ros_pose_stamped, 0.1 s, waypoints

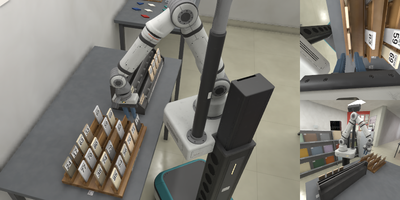R 137 383 169, -12 -17 -98, 59 78 -21, 22. Base. Camera -706 648 1113, 66 -28 -69, -38 -92 1
pose: {position: {x: 0.1367, y: 0.3834, z: 0.1692}, orientation: {x: -0.313, y: -0.944, z: 0.101, w: 0.029}}
gripper: {position: 0.0222}
base: {forward: 0.0000, left: 0.0000, turn_left: 0.000}

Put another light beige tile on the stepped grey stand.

pose: {position: {x: 0.1134, y: 0.3952, z: 0.1520}, orientation: {x: -0.312, y: -0.945, z: 0.099, w: 0.027}}
base: {forward: -0.0012, left: 0.0000, turn_left: 0.000}
